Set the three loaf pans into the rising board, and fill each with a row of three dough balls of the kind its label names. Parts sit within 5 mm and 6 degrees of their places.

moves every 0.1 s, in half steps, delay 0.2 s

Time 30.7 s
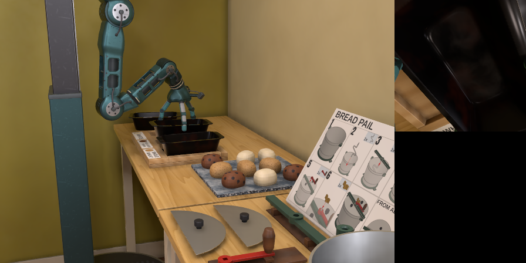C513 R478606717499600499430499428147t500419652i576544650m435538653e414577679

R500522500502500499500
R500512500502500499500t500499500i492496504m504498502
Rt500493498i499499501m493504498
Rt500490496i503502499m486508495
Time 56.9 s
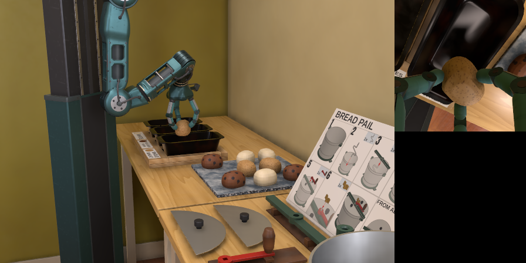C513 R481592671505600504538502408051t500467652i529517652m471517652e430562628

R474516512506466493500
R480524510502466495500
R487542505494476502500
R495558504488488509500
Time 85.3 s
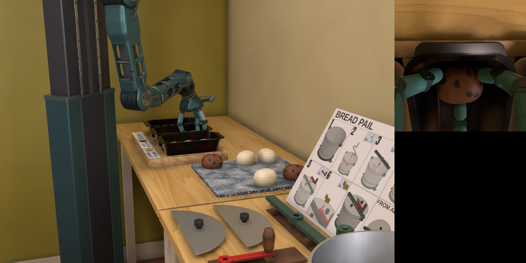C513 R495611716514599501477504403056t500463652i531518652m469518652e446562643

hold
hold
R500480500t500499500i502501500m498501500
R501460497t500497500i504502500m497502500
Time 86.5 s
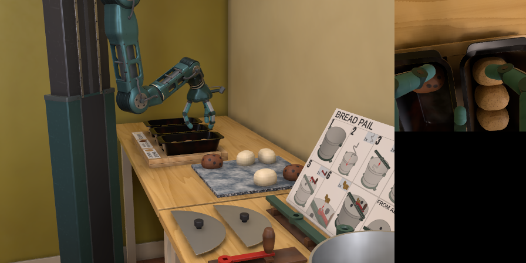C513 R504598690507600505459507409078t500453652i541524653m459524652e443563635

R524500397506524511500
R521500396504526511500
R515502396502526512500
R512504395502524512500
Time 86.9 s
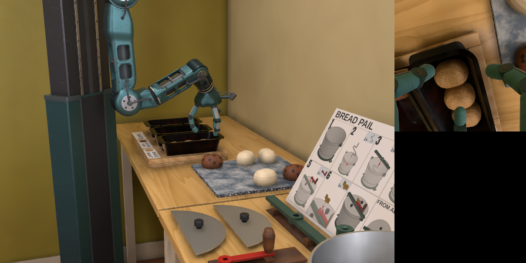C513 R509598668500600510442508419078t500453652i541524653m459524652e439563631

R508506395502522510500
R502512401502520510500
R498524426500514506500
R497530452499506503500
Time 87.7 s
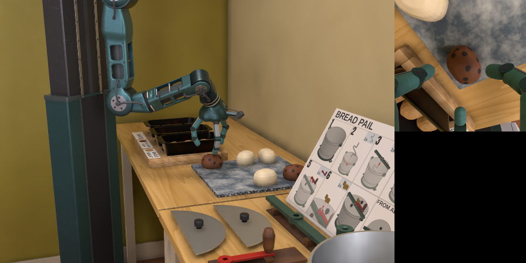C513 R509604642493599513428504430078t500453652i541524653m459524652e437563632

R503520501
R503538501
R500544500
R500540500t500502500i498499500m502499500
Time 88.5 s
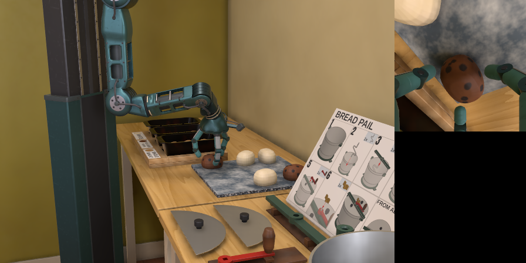C513 R510615642493599512428504430073t500455652i539522653m461522652e436563632

hold
Rt500503500i497498500m502499500
Rt500508500i493496500m507496500
Rt500512500i489494500m510494500
Rt500501500i498499500m501499500
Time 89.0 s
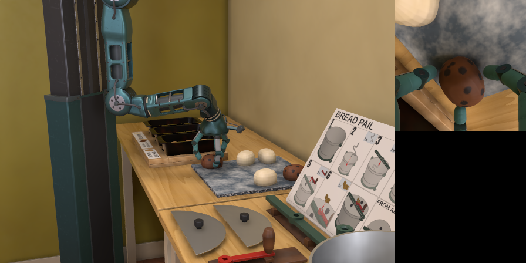C513 R510616642493599513428504430068t500458652i536521653m463521652e436563632

Rt500503499i495497499m504498499
Rt500504499i495497498m505497499
R500498500
R500490500
R500480500
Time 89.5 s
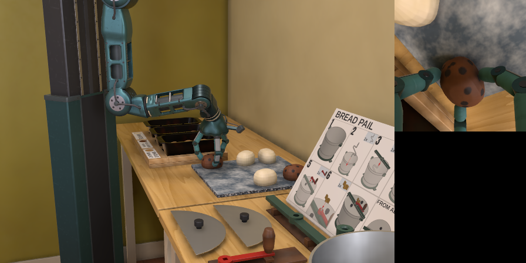C513 R510615642493599513428504430056t500464652i531518652m468518652e435563632

R500462500
R500450500
R502446499
R500450500
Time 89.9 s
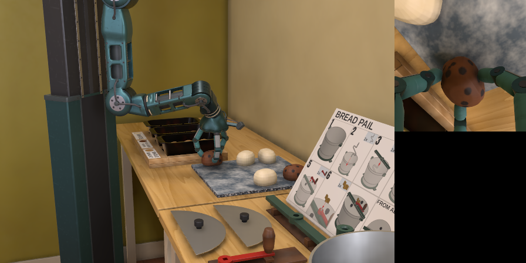C513 R510610642494599513428504430055t500464652i531518652m469518652e436563632

R500470500
R500490500
hold
hold
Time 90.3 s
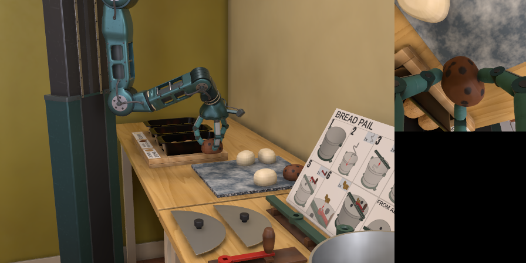C513 R510602642494599512428504430054t500465652i531518652m469518652e438563632

R500474511500496500500
R499452526500490500500
R496454546499478498500
R491468561497468499500
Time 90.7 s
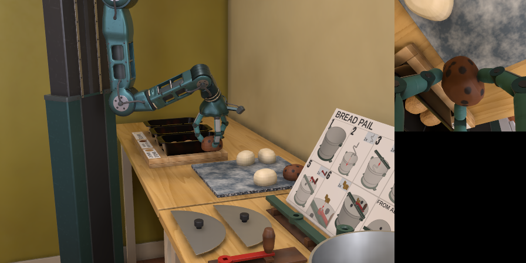C513 R510596644493599512431504428054t500465652i531518652m470518652e440563631

R487480567497462499500
R485490563499462498500i496498499
R482496560501462497500
R479498559499462498500
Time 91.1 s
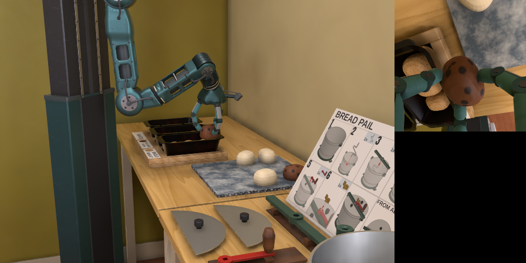C513 R507592658492599508452503412054t500465652i530517652m470518652e444563632

R475498558500462500500
R473498559500464500500
R472500555500464500500
R469500554500462500500
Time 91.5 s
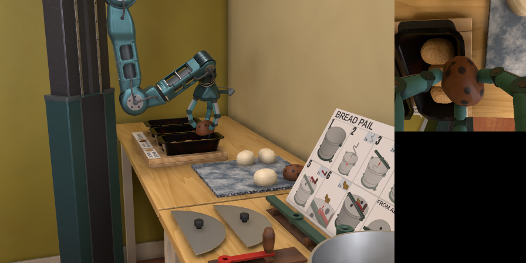C513 R501592672491600504482503402053t500465652i530517652m470517652e446563634

R466500553500462500500
R464498552500462500500
R463498550501462502500
R461498549501462502500t500502500
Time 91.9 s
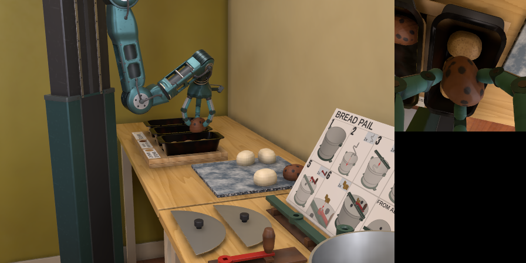C513 R495592682491600501507502400053t500465652i530517652m470517652e448562636

R458500548501464502500
R457500544501464502500
R456498542501464504500t500503499m503498499
R453498541500462504500
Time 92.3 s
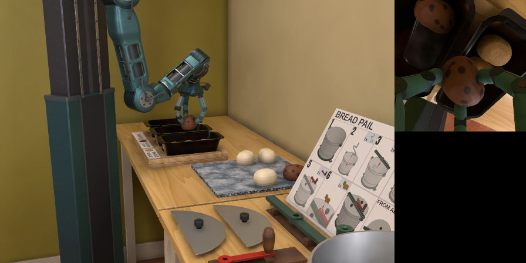C513 R485592694490599498538502408053t500465652i530517652m470517652e450562640

R451498540500462504500
R448502537501462504500i496498500
R439510538501464504500
R434524535500468504500
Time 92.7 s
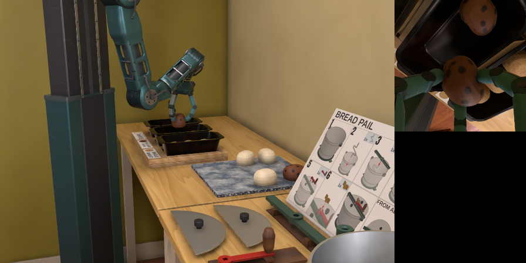C513 R475592701488599495560503420052t500466652i529517652m470517652e452561645

R452550524501480502500
R476572511501492502500
R492568501
R497548499
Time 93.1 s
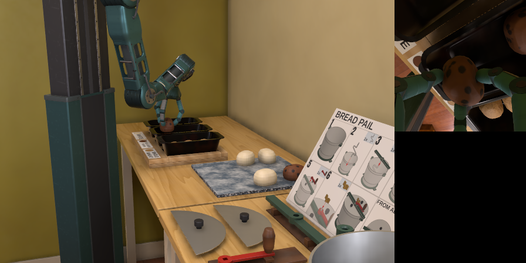C513 R465602707488599492572503431051t500466652i529517653m470517652e449561646

R502534499502500499500
R502526499
R500514500t500501500i498499499m502499500
Rt500499500i501501499m499500500
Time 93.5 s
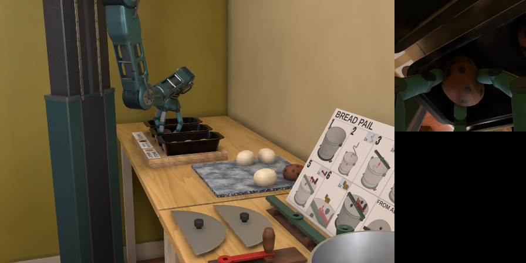C513 R465611707487599492572504431051t500466652i529517653m471517652e448561645

Rt500497501i503502500m498501501
Rm498501500
Rt500498500m498501500
hold
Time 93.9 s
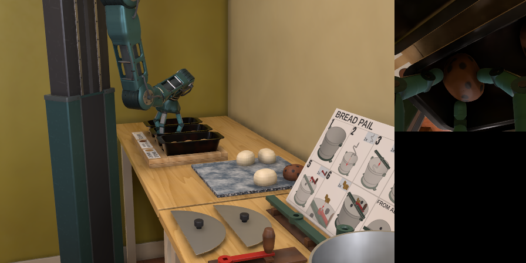C513 R465611707488599493572504431055t500464653i531518652m470518653e448562645

Rm498501500
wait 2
R499480498t500499500i502501500m496502500
R501456497t500497500i503502500m495503500
R510436492500502500500t500492500i507504500m491505500
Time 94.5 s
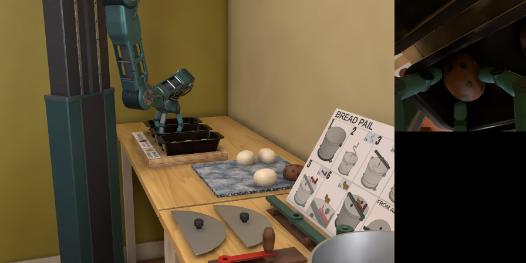C513 R465610707487599493572504431058t500463652i532518653m468518652e448562645

R521430482499504498500t500497500i502501500m498501500
R545446460501512497500t500494500i506503500m496503500
R568470441502520495500t500495500i505503500m497502500
R575488432502528493500
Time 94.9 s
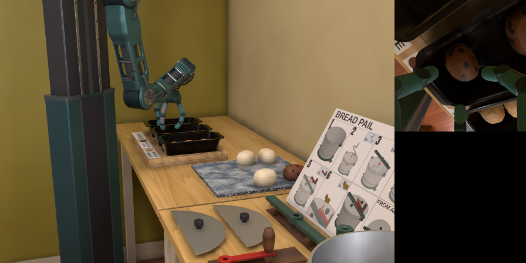C513 R468597704489599494571504429069t500457652i536521653m462522652e449561644

R575498433502534493500t500498500
R574502436500536494500
R574502436496536495500
R574500436492538496500
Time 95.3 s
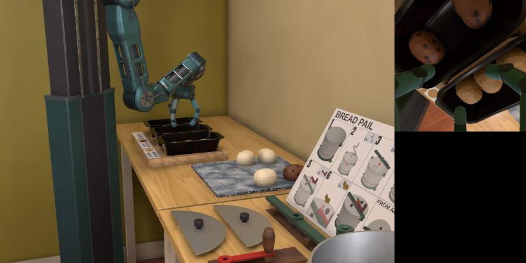C513 R484595690491600498553503415078t500453652i541524653m460523652e449562639

R575500438492538496500
R575500438495538498500
R574502436495536498500
R574500436495536498500
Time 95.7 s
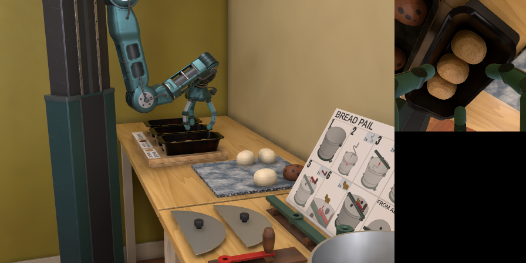C513 R502595674492600496524498403078t500453652i541524653m459523652e453562637

R574500436497538497500
R574500436498538494500
R574500436498536494500
R574500436498536494500
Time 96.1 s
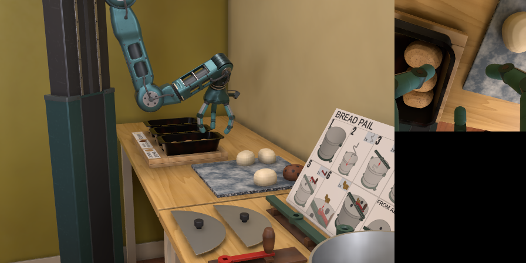C513 R516595662493600497499497400078t500453652i541524653m459523652e460560635

R572500437498538494500
R572500437499538496500
R574498436500536496500
R574498436500536494500
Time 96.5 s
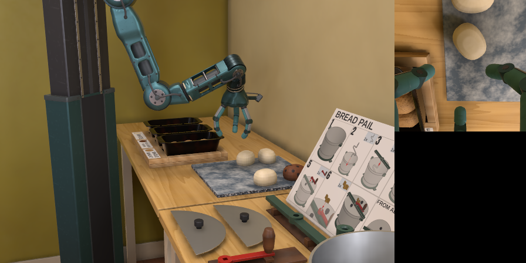C513 R532595647495600497471496404078t500453652i541524653m459523652e469558631

R572500435498538494500
R572500437499538496500
R574500436500536496500
R576500435500536496500
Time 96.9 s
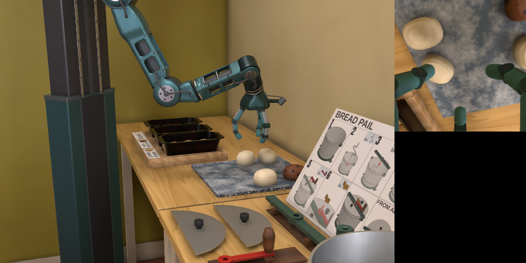C513 R548595633497600498446497416078t500453652i541524653m459523652e478553626

R575502433500536496500
R575512433500530496500
R571524437499522496500
R552536455499514498500
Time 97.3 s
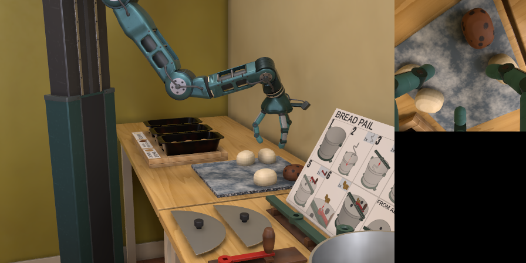C513 R565596619499600500425499434078t500453652i541524653m459523652e490545620

R530542476
R510528492
R503510501499500498500
R501500502
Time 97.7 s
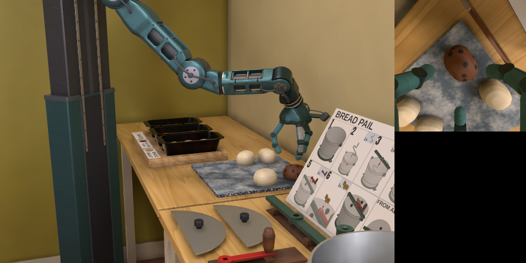C513 R574603610499600500420499440078t500453652i541524653m459523652e497538616

hold
R500502500
R501520502
R501538502500498500500
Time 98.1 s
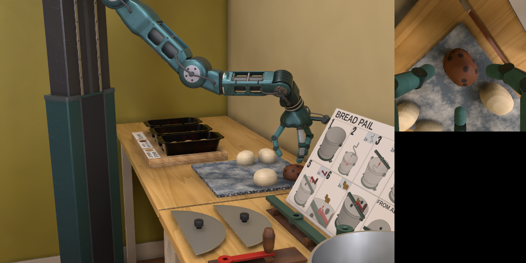C513 R574604610500600500420500441078t500453652i541524653m459523652e497539616

R501544502
R501540502t500502500i498499500m501499500
R501532502t500503500i496498500m504498500
R500524500t500502500i498499500m501499500
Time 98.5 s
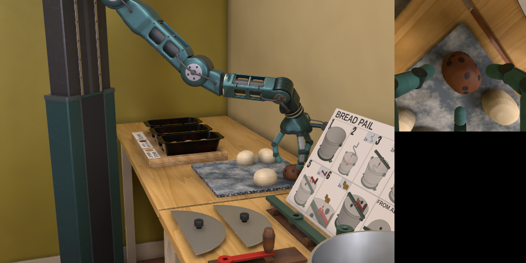C513 R575611611499600500420499440078t500453652i541524653m459523652e499536616

hold
hold
R502500499
Rt500503500i497499500m502499500
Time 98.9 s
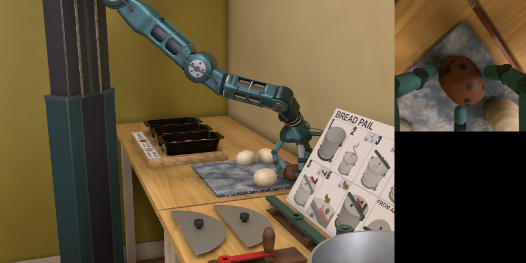C513 R575616611500600500420500440073t500455652i539522653m461522652e501534616

Rt500508500i493496500m507496500
Rt500512500i489494500m510494500
Rt500507500i494497500m507496500
Rt500503499i495497499m504498499
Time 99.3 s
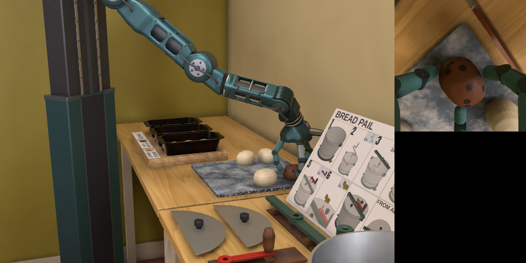C513 R575616611500600500420500440064t500460652i535520653m465520652e501534616

Rt500504499i495497498m504498499
R500498500
R500490500
R500480500
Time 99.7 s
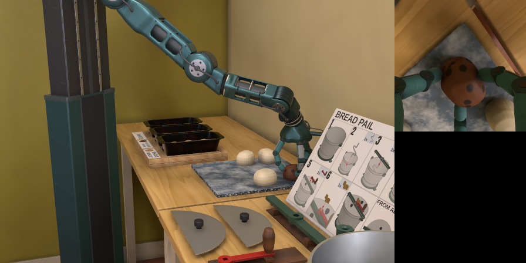C513 R575616611500600500420500440056t500464652i531518652m468518652e501534616

R500462500
R500450500
R499444498
R497450499
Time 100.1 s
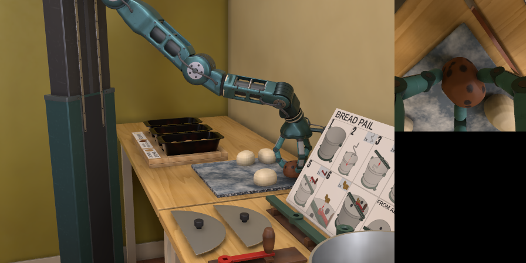C513 R575610611500600500420500440054t500465652i531518652m469518652e498538616

R498470501500500500500
Rm503498499
hold
hold
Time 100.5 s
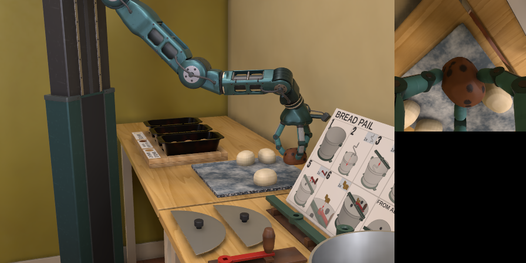C513 R575602611500600500420500440054t500465652i530517652m469518652e497539617

R494474507500498500500
R484452519500496500500
R460452541500488500500
R440464561500480500500
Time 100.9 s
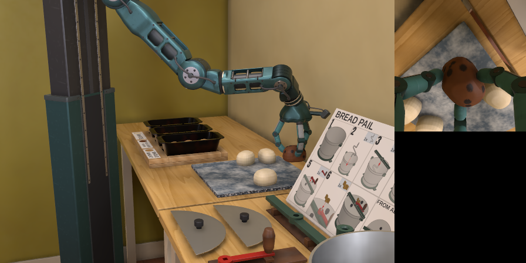C513 R573597613500600500421500439053t500466652i530517652m470518652e495541618

R432478570500472500500
R432490570500466500500
R435498567501464502500
R435500567501462502500
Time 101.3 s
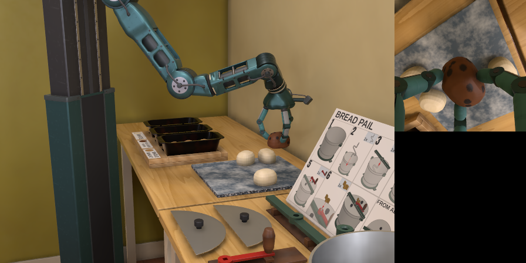C513 R559591627501600500434500425053t500466652i530517652m470517652e484550624

R435500567501462502500
R435500567501464502500
R436500569501464502500i497498500
R435500567501464502500
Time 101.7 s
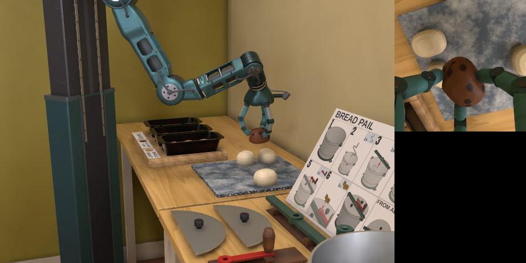C513 R545591641500600500458500409053t500466652i530517652m470517652e475555629

R435500567501464502500
R435500567500464500500i497498499
R435498567500464500500t500503500m503498500
R433498568503464501500
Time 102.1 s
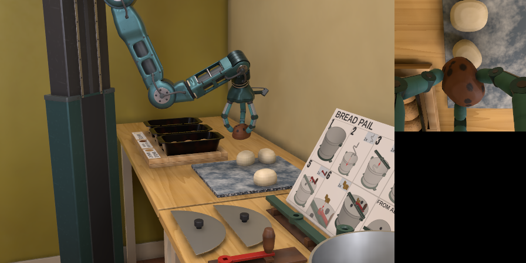C513 R532592656501600499484499401052t500466652i529517652m470517652e467558634

R433500568503464501500i497498499
R435500567501464502500t500503499i496498499m503498499
R437500566501464502500
R437500566501464502500
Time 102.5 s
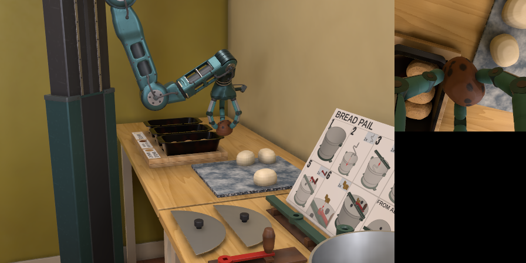C513 R516592673500600500515500401050t500467652i529517652m471517652e461560637

R435500567501466502500
R435498567500466500500
R435498567500464500500
R435498567503464501500
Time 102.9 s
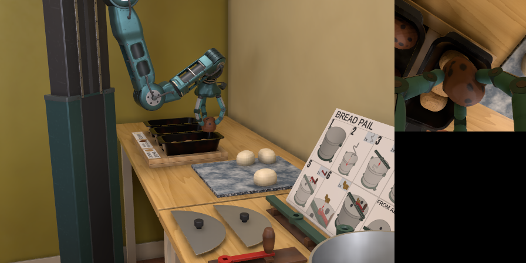C513 R503592686500600499537499407050t500467652i528516652m471517652e457561641

R433500568503464501500
R432502570501466502500
R432510570501474502500
R435526567501482502500
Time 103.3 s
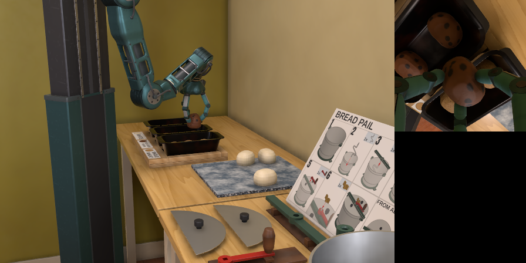C513 R487592703500600499563499422049t500467652i528516652m471517652e455560646

R457552544500490500500
R480570520
R495564504503500501500
R499546498
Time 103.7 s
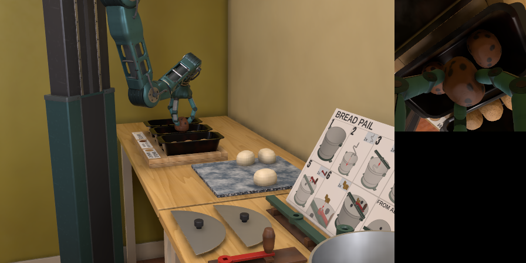C513 R479602711500600499568499426049t500468652i528516652m471517652e452560648

R502530499
R500524500
Rt500501500i498499500m501499500
R499504498t500498500i502501500m499501500
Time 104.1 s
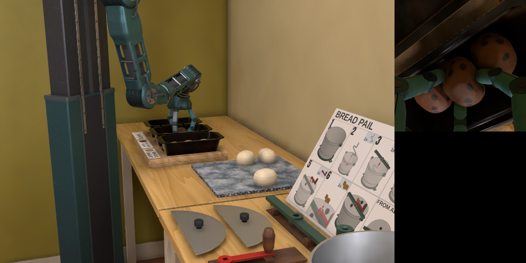C513 R479610711500600500568500426049t500468652i528516652m471517652e451561647

Rt500496500i504502500m497502500
Rt500496500i504502500m497502500
Ri504502500
hold
